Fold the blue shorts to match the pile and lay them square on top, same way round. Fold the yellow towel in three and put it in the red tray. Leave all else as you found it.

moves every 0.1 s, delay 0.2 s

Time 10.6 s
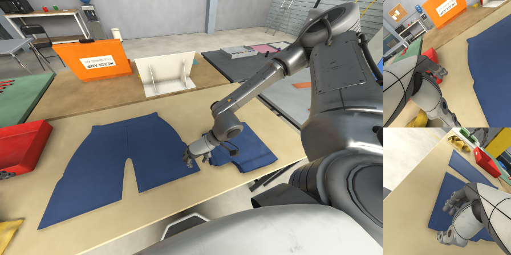C548 R506634316500600500402500480045t514520634i525581636m506581635r489582631e586524347 L344614280502599510541508409104t509510633i525388635m507387635r489387631e360551164 E480549

L490523523505502497500e495540519
L495525529505503497500e495542524
L500526535505504497500e495541529
L506527541505506497500e495541536
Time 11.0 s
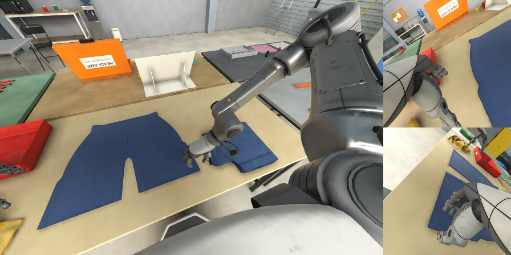C548 R506634316500600500402500480045t514520634i525581636m506581635r489582631e586524347 L338623289507598517539513409104t509510633i525388635m507387635r489387631e358566169 E480549

L511526548505508497500e495539542
L517524555505510498500e495536548
L524521560505511499500e496532554
L530517564505512500500e498528559
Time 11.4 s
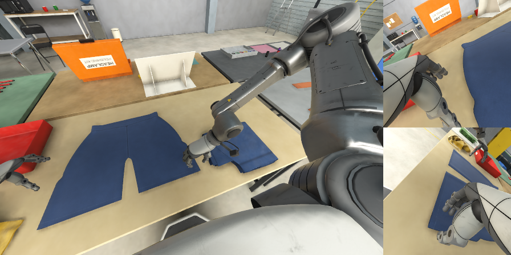C549 R506634316500600500402500480045t514520634i525581636m506581635r489582631e586524347 L341635307514597522531517406104t509510633i525388635m507387635r489387631e356582183 E480549

L535512567505513501500e499522563
L540508568504514503500e500515566
L544505568504515505500e503509568
L546503568505516506500t501493502e507507569
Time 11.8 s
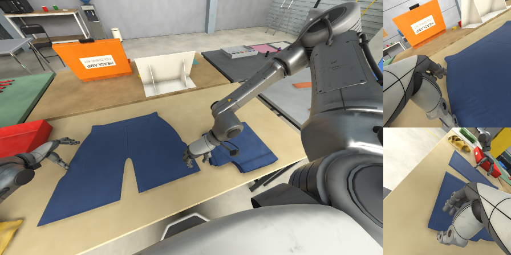C549 R506634316500600500402500480045t514520634i525581636m506581635r489582631e586523347 L353641334518595524513522403104t508514632i525388635m507387635r489387631e355593207 E480549

L548500567505517507500t501490504e510502568
L549496564506516508500t502488504e511496566
L548491560506516509500t501489504e514491563
L548486556505515510500t501492503e517486562
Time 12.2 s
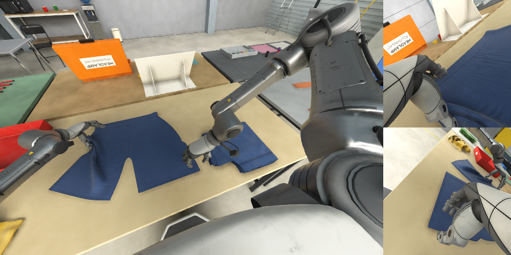C549 R506634316500600500402500480045t514520634i525581636m506581635r489582631e586524347 L371641362515596523488524404104t508514632i525388635m507387635r489387631e356593235 E480549

L548482553503513510500e521483562
L549483551501512509500e526482562
L553485548498511507500t500501500e533482563
L555488543495509506500t499505499e539483560
